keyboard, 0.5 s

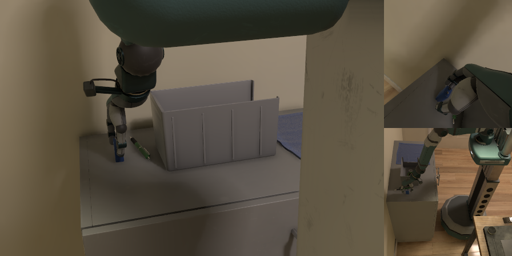R -169 347 830, -12 99 -4, -32 0 95, 48, tips 15 16 124, 21 79 125, 4 79 125. Camera 382, -2 36 93, 100 5 0

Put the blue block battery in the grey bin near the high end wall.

> x16 thumb 0 8 0 index 0 -9 0 middle 0 -9 0
